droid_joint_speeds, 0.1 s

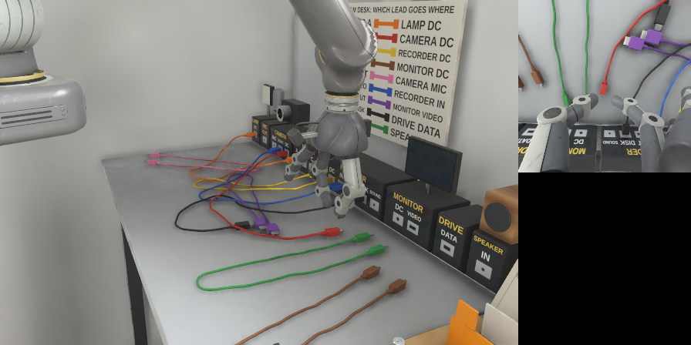R joints 59 49 28 101 -45 46 -97, 503 -331 930, 0 2 -100, 29 96 2, 20, tips 0 -23 176, 30 124 157, 0 21 178, -30 125 157. Torso joints 879. Base. Camera -112 -824 1267, 62 71 -34, 75 -66 0

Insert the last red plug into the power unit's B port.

[0.00, 0.04, -0.01, 0.01, -0.02, -0.05, -0.01, 0.87, 0.000, 0.000, 0.000, 0.000, 0.000, 0.000, 0.000, 0.000, 0.000, 0.000, 0.000, 0.000, -0.001, 0.000, 0.000, 0.00]
